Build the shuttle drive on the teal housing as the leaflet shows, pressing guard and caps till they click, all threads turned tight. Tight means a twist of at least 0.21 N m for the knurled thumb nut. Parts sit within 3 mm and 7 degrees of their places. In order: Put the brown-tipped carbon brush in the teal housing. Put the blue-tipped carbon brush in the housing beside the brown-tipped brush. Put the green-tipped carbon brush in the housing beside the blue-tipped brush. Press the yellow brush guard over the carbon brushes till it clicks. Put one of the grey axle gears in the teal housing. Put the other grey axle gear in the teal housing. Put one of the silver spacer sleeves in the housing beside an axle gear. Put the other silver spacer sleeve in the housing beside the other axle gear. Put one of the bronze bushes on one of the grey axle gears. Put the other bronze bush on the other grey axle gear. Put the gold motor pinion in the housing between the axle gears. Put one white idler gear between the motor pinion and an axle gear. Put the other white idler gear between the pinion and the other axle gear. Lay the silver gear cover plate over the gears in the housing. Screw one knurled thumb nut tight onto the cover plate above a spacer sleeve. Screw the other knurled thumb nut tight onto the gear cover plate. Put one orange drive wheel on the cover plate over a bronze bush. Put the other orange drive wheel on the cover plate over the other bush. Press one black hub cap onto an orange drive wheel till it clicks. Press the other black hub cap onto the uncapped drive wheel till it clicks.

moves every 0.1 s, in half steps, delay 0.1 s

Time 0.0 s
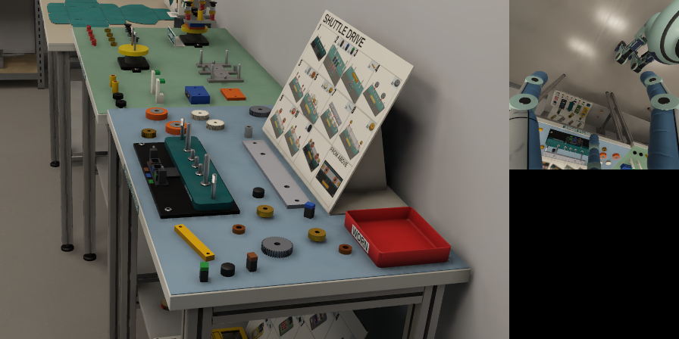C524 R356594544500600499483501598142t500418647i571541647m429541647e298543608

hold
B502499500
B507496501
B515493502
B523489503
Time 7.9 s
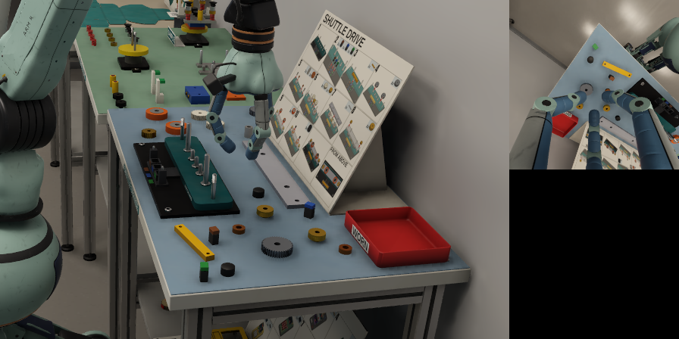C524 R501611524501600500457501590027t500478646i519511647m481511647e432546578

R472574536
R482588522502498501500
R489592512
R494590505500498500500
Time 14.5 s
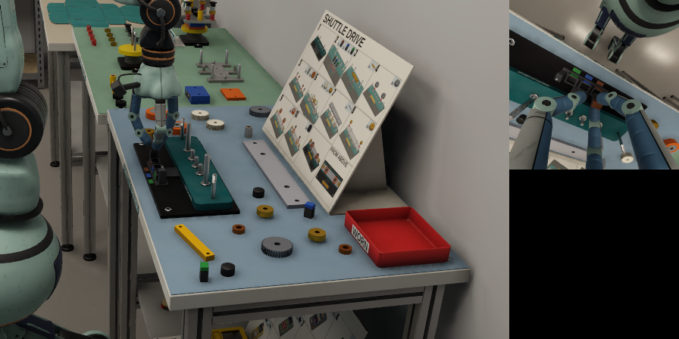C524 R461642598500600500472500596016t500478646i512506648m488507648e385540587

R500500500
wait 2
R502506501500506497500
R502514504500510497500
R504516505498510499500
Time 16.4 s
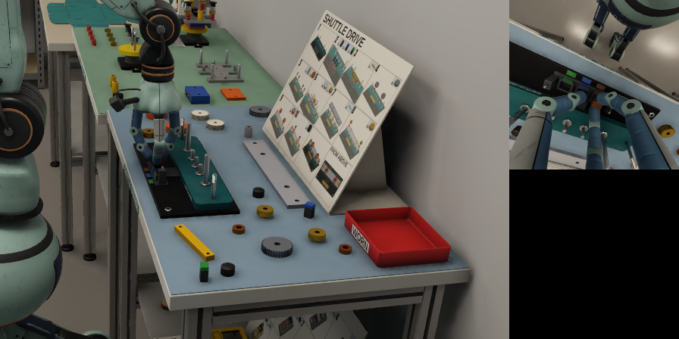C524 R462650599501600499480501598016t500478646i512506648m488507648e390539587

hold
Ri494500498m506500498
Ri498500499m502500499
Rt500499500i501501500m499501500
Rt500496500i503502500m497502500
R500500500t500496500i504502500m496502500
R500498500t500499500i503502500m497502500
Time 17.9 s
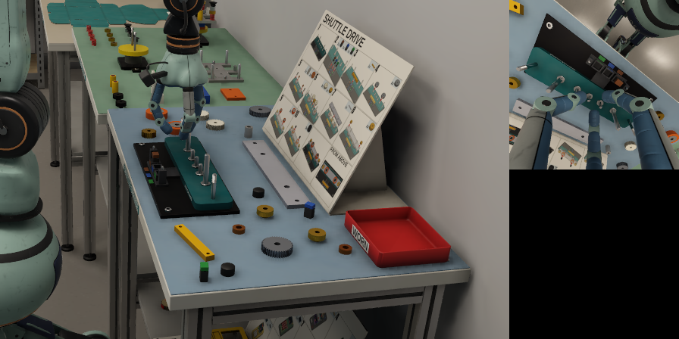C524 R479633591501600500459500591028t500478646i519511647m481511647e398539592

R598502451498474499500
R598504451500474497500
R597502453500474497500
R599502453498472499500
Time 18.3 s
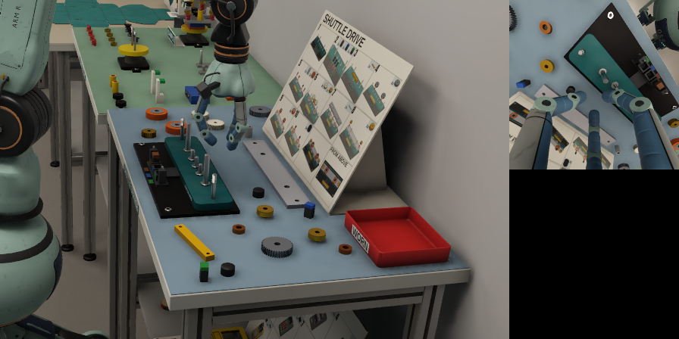C524 R500633581500600500441500581028t500478646i519511647m481511647e419541592

R601502451500472500500
R601504451500474500500
R599504453500474497500
R595510455500474497500
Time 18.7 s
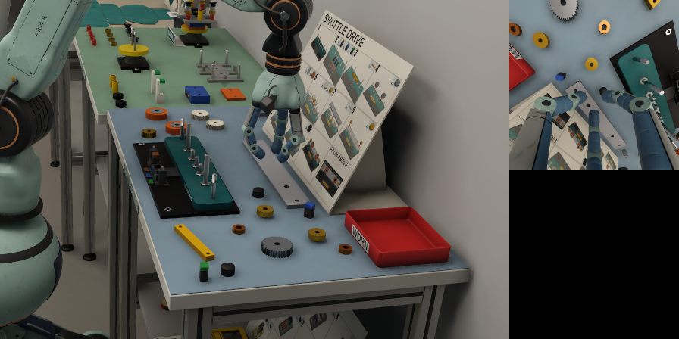C524 R522633570500600500426500567028t500478646i519511647m481511647e440549587

R581534462498474499500
R563556469498476499500
R537558482501484498500
R512546494
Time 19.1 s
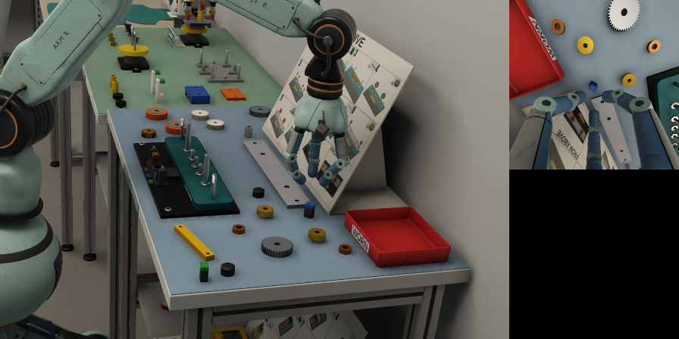C524 R535641563499600500416499555028t500478646i519511647m481511647e452557583

R500526500500498497500
hold
hold
hold
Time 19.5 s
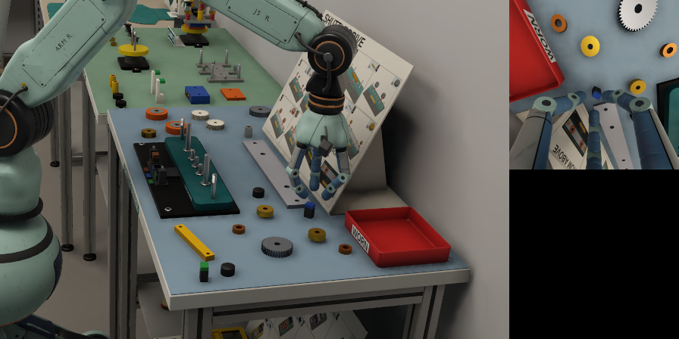C524 R536646563500600500415500553028t500478646i519511647m481511647e455559582

hold
R500518500500498500500
R501534498
R501536498
R500528500
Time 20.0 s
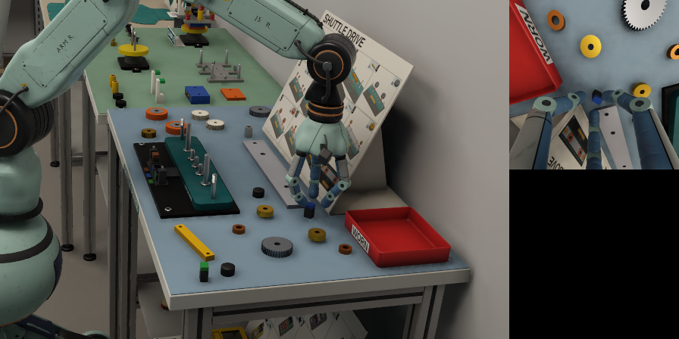C524 R536651563500600500415500553028t500478646i519511647m481511647e456560582

R497516500
hold
hold
Ri497498500m503498500
hold
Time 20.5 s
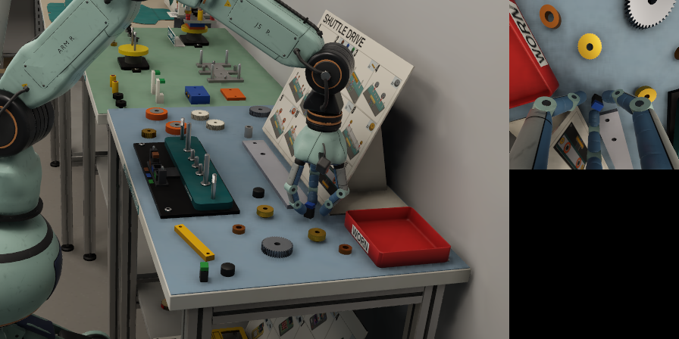C524 R536653563500600500415500553028t500478646i519511647m481511647e457560582

hold
Ri497498500m503498500
Ri497499500m503498500
Ri497499500m503498500
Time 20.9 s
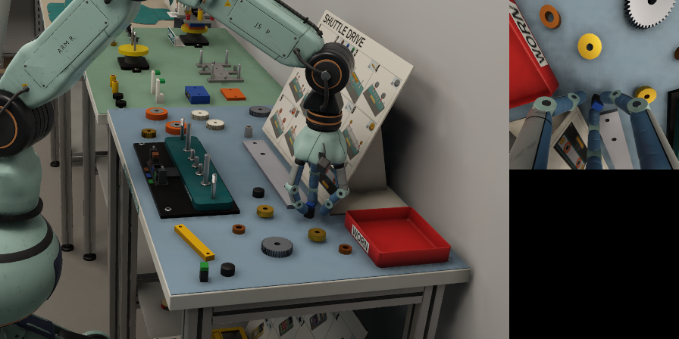C524 R536653563500600500415500553023t500478646i516509647m484509647e457560582

Ri497498500m503498500
Ri497498500m504498500
Ri497498500
Ri496498500m505498499
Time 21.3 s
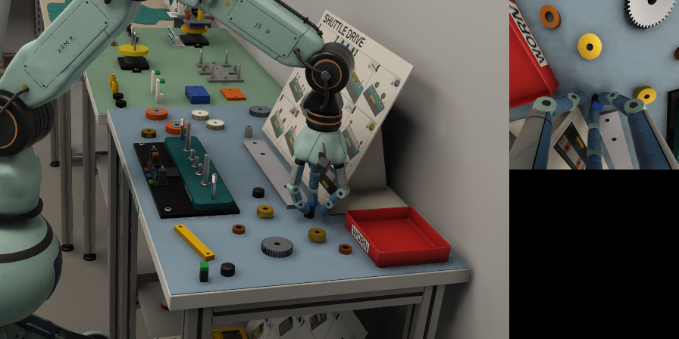C524 R536653563500600500415500553018t500478646i513507647m487507647e457560582

Rm505498498
Ri495499499m506498498
R500498500i493499498m507498497
R502486501i491499496m508499496
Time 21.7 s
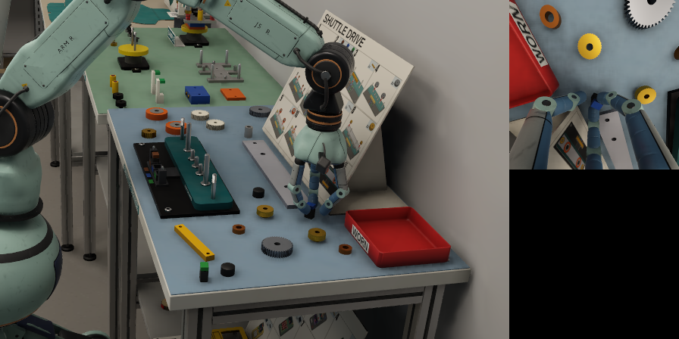C524 R536653563500600500415500553017t500478646i513506648m488506647e457560582

R500466500500502500500i491500497
R493438503499508502500
R480420508499516502500
R459418517500522500500
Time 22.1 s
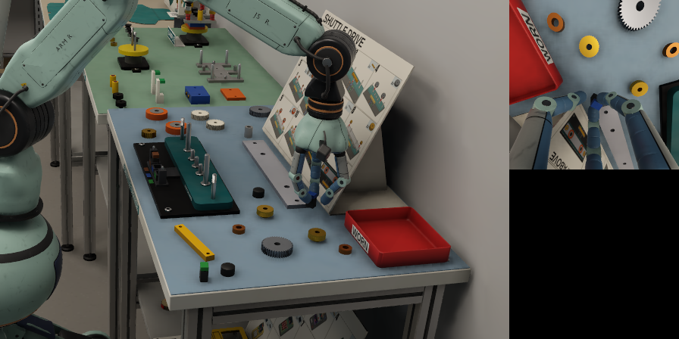C524 R535643563500600500417500556016t500478646i512507648m488506647e452556583

R437430527500524500500
R417452535500524500500
R406476539500524503500
R401490540500524503500
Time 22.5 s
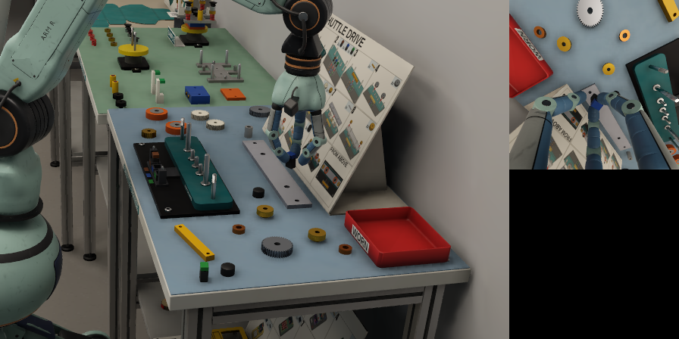C524 R522631569501600500427501569016t500478646i512507648m489506647e439549587

R401496540500524503500
R400500542500524503500
R401500540500524500500
R398500541500524500500
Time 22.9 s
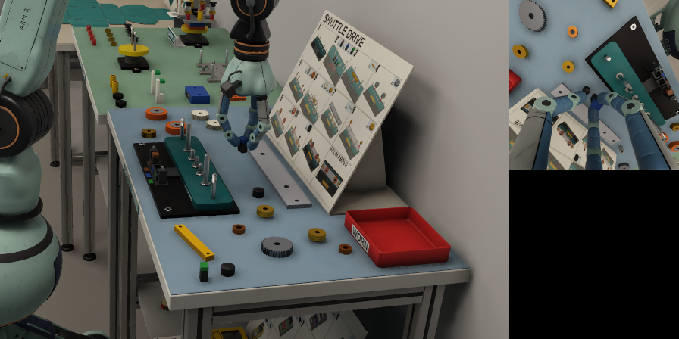C524 R498629578501600500443501582016t500478646i512507648m489506647e413540592

R398500541500524503500
R400502542500524503500
R404508540500524503500
R418530533500522503500
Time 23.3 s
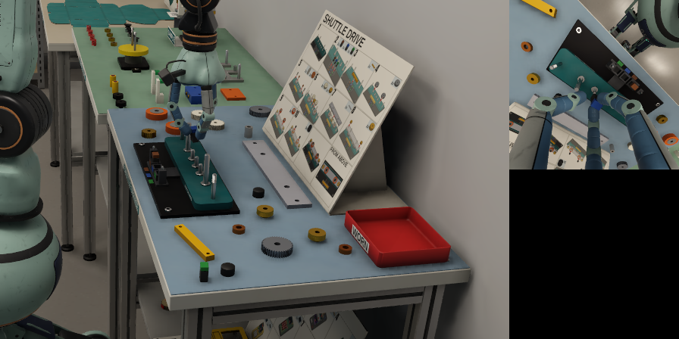C524 R478630586501600499457501590016t500478646i512507648m489506647e396539593

R438552525500520503500
R464556516500516503500
R487544505502508501500
R497524500
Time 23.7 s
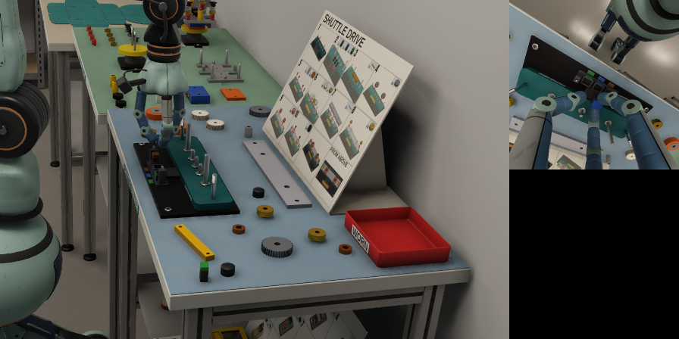C524 R464640592500600499472501596016t500478646i512507648m489506647e387540591

hold
hold
hold
hold
R502506501498496506500
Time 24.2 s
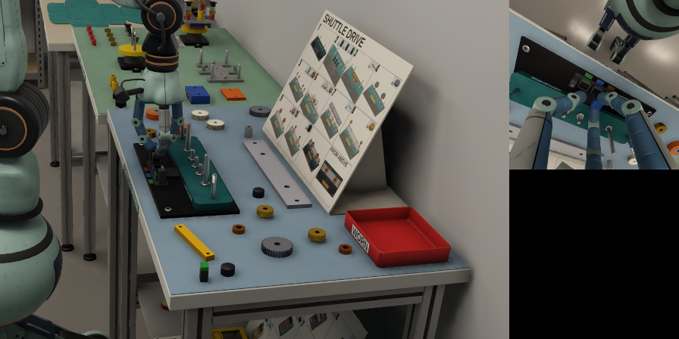C524 R464642592500600500472500596016t500478646i512507648m489506647e387540591

R502512504496490512500
R504516505498488513500
R503516502496490512500
R502514501497494508500
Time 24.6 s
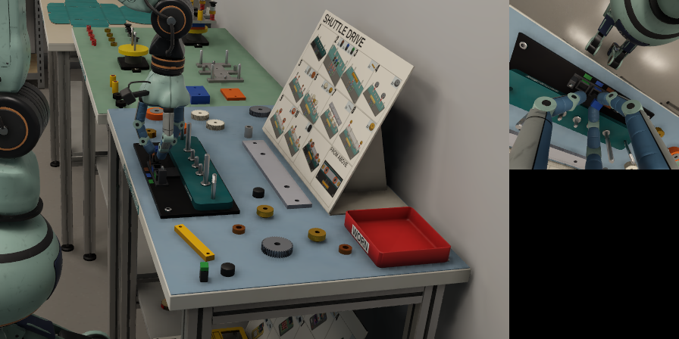C524 R464644592493600498467500594016t500478646i512507648m489506647e393539591

R499512502
R498514499
R500514500
R502508501
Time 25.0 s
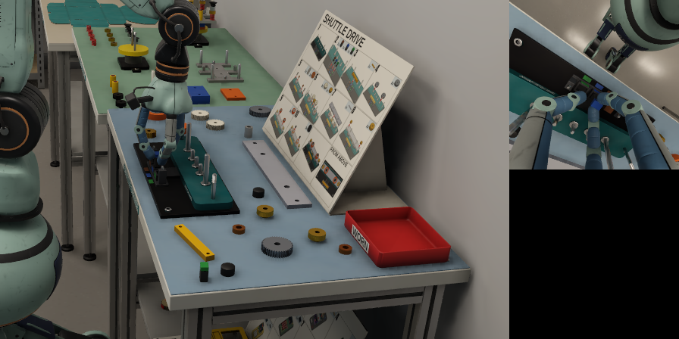C524 R464647592490599496464500593016t500478646i512507648m489506647e397539591

R500502500
hold
hold
R500504500
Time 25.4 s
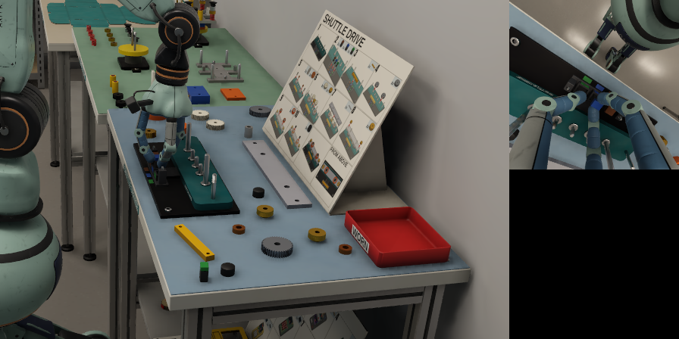C524 R464648593490599496464500593016t500478646i512507648m489506647e398539591

R500508500
R500510500
hold
R500502500
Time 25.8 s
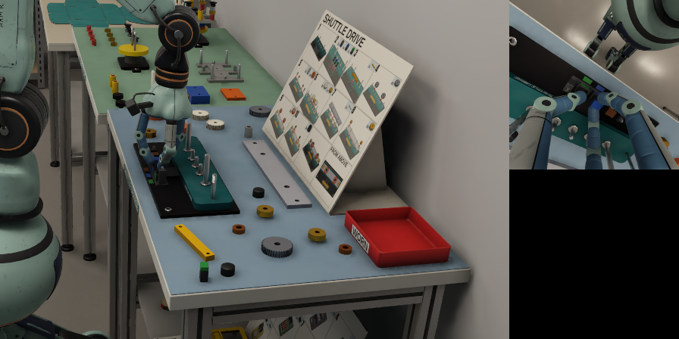C524 R464650593490599496464500593016t500478646i512507648m489506647e399539591

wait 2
Ri499499499m504500498
Ri499500500m500500501
Rt500498500i502501500m498501500
Rt500495500i503503500m496502500
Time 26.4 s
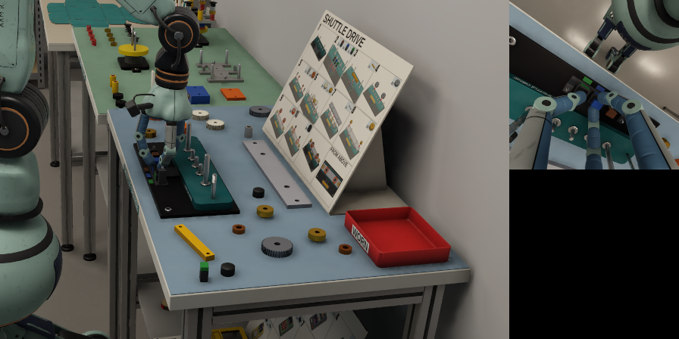C524 R464650593490599496464500593017t500478646i513507648m488506647e399539591

Rt500498500
Rt500503500
R500492500t500504500i505503499m495504500
R500484500
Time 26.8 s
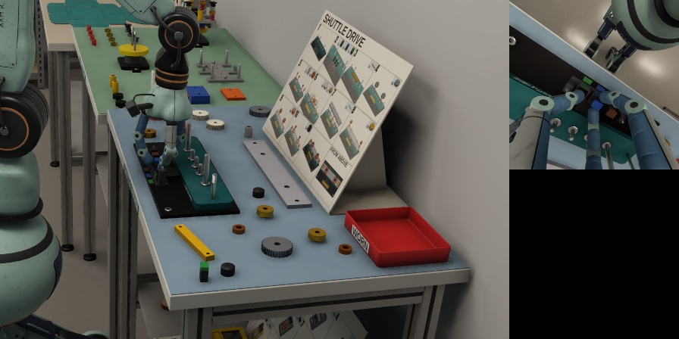C524 R464650593490599496464500593023t500476646i516509648m485507647e399539591

R500480500i503501499m497503500
R500478500i501500499
R500476500
R500476500
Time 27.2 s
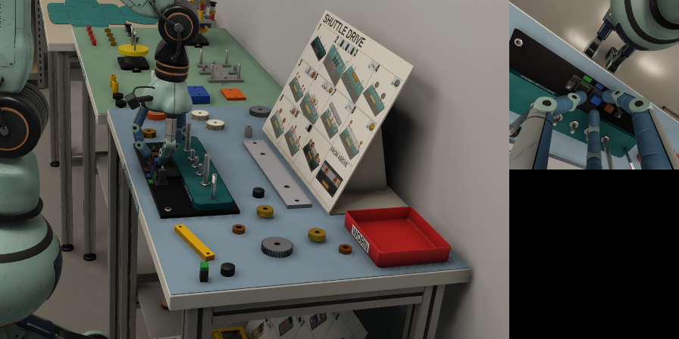C524 R464645592490599496464500593027t500479646i519511647m481511647e396539591

R500486500
hold
hold
Rt500495500m499501500
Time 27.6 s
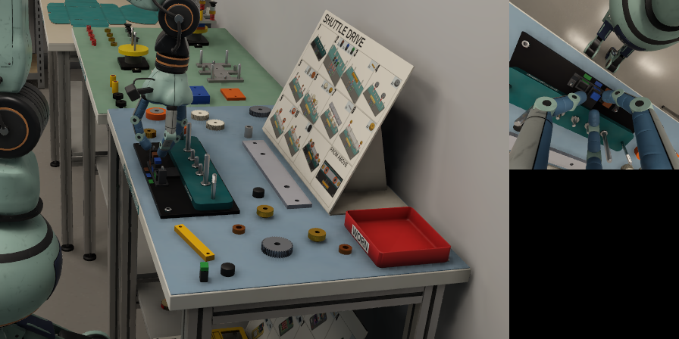C524 R464643592490599496464500593027t500479646i519511647m481511647e395539590

Rt500491502
Rt500490502
Rt500490502
Rt500491501
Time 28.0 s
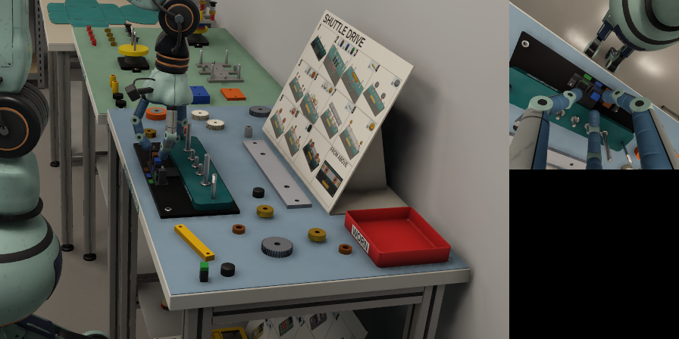C524 R464643592490599496464500593034t500469648i519511647m480512647e395539590

Rt500492500
Rt500492500
Rt500492500
Rt500492500
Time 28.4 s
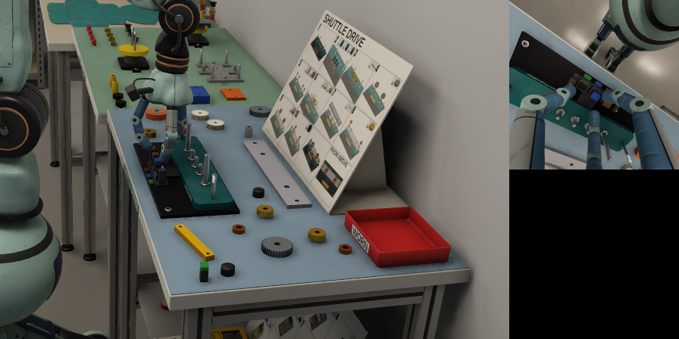C524 R464643592490599496464500593041t500459649i519511647m480512647e395539590

Rt500492499
Rt500493499
Rt500493499
R500496500t500492499
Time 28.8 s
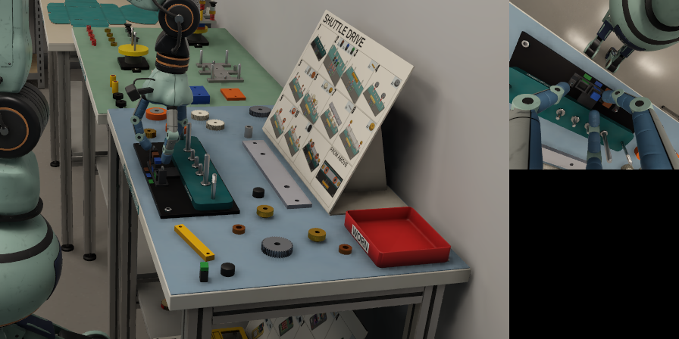C524 R464643592490599496464500593048t500449648i519511647m480512647e395539590

R504480498501502498500t500493499
R511462491
R532460471501504498500
R554468448500506497500
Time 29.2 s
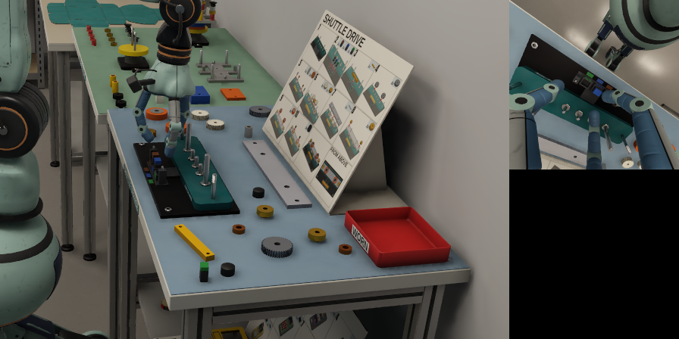C524 R466637591491600497465500594052t500442647i519511647m480512647e393539591

R562486426500508497500
R557502413500508497500
R545510402500506497500
R534510397498506496500
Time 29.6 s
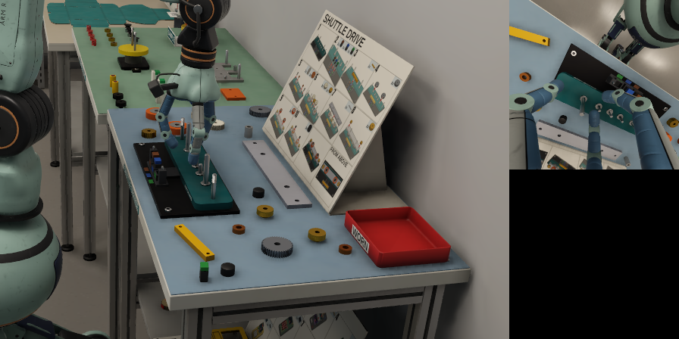C524 R479635574492600499471499596053t500442647i519511647m480512647e404539594

R526510394499508494500
R522510393499508494500
R517510392498506496500
R516510391498506496500
